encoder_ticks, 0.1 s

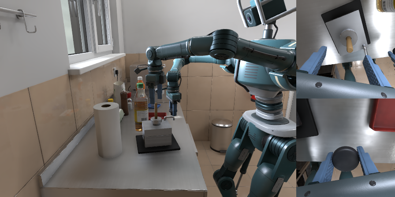R joints 90 44 -105 109 -95 76 -119, 422 -174 951, -1 -1 -100, 9 -100 1, 46. L joints 107 1 -112 58 -63 83 -161, 545 -4 1088, -1 1 -100, -54 -84 0, 75. Torso joints 467. Base. Camera 675 862 1346, -10 -95 -28, -99 11 -3
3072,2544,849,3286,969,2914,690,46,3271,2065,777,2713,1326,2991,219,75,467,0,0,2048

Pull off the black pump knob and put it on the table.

3015,2526,826,3254,917,2866,698,36,3266,2044,782,2692,1323,2988,217,75,467,0,0,2048
